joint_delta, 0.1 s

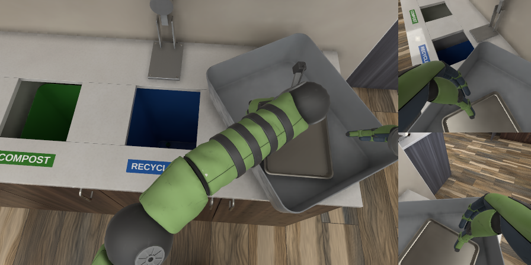R joints 0 19 -11 97 139 -40 -75, 690 -403 1112, 36 38 -85, 17 -92 -34, 30, tips 15 19 147, 23 63 143, 6 64 144. L joints -29 66 27 47 118 -84 -34, 739 -180 1114, 33 -43 -84, -13 -90 41, 29, tips 15 -19 147, 23 -63 143, 6 -63 144. Torso joints 506. Camera 363 7 1792, 41 2 -91, 7 -100 1

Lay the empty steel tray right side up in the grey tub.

R464413487600427533577501t500500500i500501500m500500500 L529394510673508541574499t500501500i500500500m500500500
